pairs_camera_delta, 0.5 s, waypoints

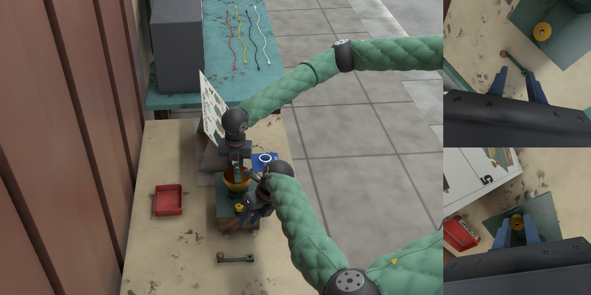R 49 76 1605, 3 77 64, 99 8 -15, 24. L 80 228 1404, -38 72 58, 81 -4 59, 36. Camera 1220, -3 -77 -64

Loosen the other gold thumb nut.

R: position x=+0 y=+0 z=+0 rotation rx=-2.0 ry=-47.4 rz=-39.3 grip=-9 | L: position x=-11 y=-38 z=+2 rotation rx=-15.2 ry=+49.5 rz=+25.6
